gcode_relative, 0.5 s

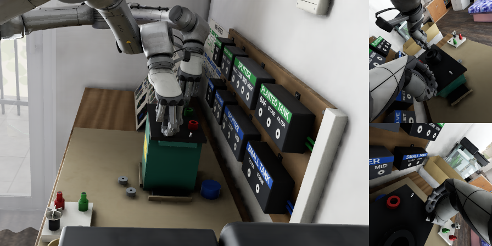R 642 -95 225, 0 1 -100, 24 -97 -1, 19, tips 15 31 134, 26 65 135, 7 68 135, -11 47 60. L 704 99 226, 1 0 -100, 10 100 0, 19, tips 16 -33 134, 26 -68 135, 7 -68 135, -11 -47 60. Base. Camera 517 -941 623, 18 90 -40, 98 -13 14

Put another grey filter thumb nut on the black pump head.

T1 G91 G1 X-1.0 Y0.3 Z0.6 A0.1 B-0.3 C-18.7 S3.9
T1 M100 (thumb) 0.3 1.2 -0.3
T2 G91 G1 X-0.9 Y-0.5 Z-0.2 A-0.4 B-0.1 C-18.5 S3.7
T2 M100 (thumb) 0.1 -3.3 -1.7
T2 M100 (index) -0.5 2.5 -1.4
T2 M100 (middle) -0.1 1.1 -0.9
M100 (base) -0.1 0.1 0.1
